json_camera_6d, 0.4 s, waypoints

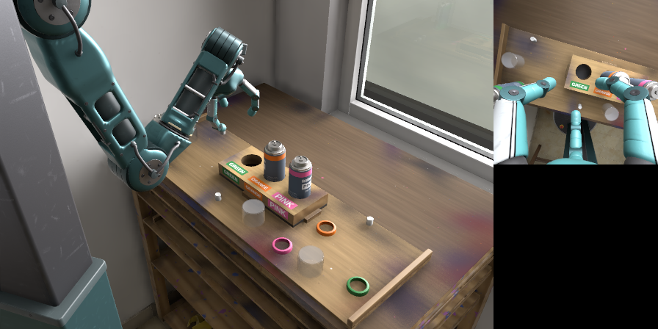R -35 -122 1133, 20 61 77, 46 63 -62, 71, tips 0 -44 153, 38 22 152, -38 22 152. Base. Camera 769, -2 -81 -59
{"arm": {"position": [-0.035, -0.122, 1.133], "rotation": [0.865, -0.476, 0.160, 0.462, 0.631, -0.623], "gripper": 0.071, "thumb": [0.000, -0.044, 0.153], "index": [0.038, 0.022, 0.152], "middle": [-0.038, 0.022, 0.152]}, "base": [0.000, 0.000, 0.000]}

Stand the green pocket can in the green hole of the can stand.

{"arm": {"position": [-0.165, -0.144, 1.200], "rotation": [0.761, -0.572, 0.306, 0.637, 0.571, -0.517], "gripper": 0.072, "thumb": [0.000, -0.045, 0.153], "index": [0.038, 0.022, 0.152], "middle": [-0.038, 0.022, 0.152]}, "base": [0.000, 0.000, 0.000]}
